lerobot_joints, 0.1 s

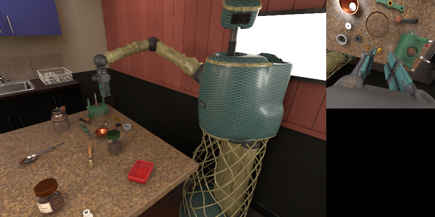R joints 131 56 45 97 111 79 7, 748 -431 214, 0 1 -100, 40 -92 -1, 33. Torso joints 806. Base. Camera 730 838 637, -29 -86 -41, -95 32 0
{"j1.pos": 131.0, "j2.pos": 56.3, "j3.pos": 45.0, "j4.pos": 97.0, "j5.pos": 111.1, "j6.pos": 78.9, "j7.pos": 6.5, "grip.pos": 30, "t1.pos": 805.7, "forward.pos": 0.0, "left.pos": 0.0, "turn_left.pos": 0.0}

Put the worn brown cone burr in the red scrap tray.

{"j1.pos": 129.6, "j2.pos": 55.8, "j3.pos": 44.9, "j4.pos": 90.1, "j5.pos": 111.4, "j6.pos": 79.9, "j7.pos": 0.6, "grip.pos": 30, "t1.pos": 805.6, "forward.pos": 0.0, "left.pos": 0.0, "turn_left.pos": 0.0}
